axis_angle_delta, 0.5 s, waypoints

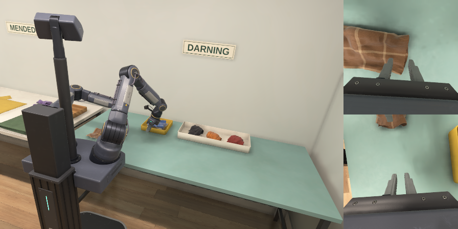R 458 -245 141, 3 38 -93, 100 -6 0, 18. L 448 -20 64, 0 1 -100, -7 -100 -1, 37. Base. Camera -830 -722 861, 89 22 -40, 27 -96 8

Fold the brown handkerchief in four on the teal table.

right position: 0.0 0.0 0.0
left position: -0.3 0.2 -5.1; rotation: 0.01 0.10 -0.99 0.9
base: 0.0 0.0 0.0
